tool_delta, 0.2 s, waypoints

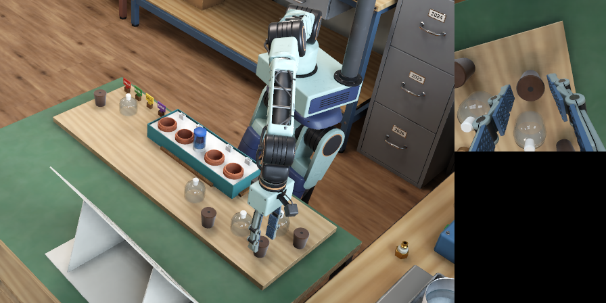R 188 1151 1089, 0 100 1, -70 0 -71, 53. Base. Camera 1230, 5 63 77, 100 -9 0

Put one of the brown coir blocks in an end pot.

R500500500500500500500 B500500500
